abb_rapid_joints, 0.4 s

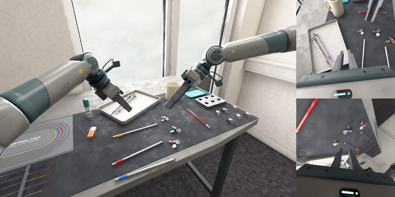R joints 88 62 -103 112 -79 38 17, 601 -215 91, 26 61 -75, -46 76 46, 26. L joints 70 15 -69 75 -98 70 -33, 718 -73 76, 9 -54 -84, -100 -8 -5, 18. Torso joints 689. Camera 197 164 409, 74 -49 -46, -57 -82 -3
T_ROB_R: MoveAbsJ [87.8,62.2,-102.6,112.0,-79.0,37.8,17.4], vmax, fine, tool0;
T_ROB_R: g_MoveTo 25.5;
T_ROB_L: MoveAbsJ [70.3,15.1,-68.6,74.7,-97.6,69.7,-33.5], vmax, fine, tool0;
T_ROB_L: g_MoveTo 17.8;
Set_torso [689.3];

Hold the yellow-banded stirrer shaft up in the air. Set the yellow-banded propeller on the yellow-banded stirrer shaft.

T_ROB_R: MoveAbsJ [90.6,60.1,-106.7,127.3,-126.9,48.7,60.6], vmax, fine, tool0;
T_ROB_L: MoveAbsJ [67.9,20.0,-65.6,78.9,-87.4,75.2,-46.0], vmax, fine, tool0;
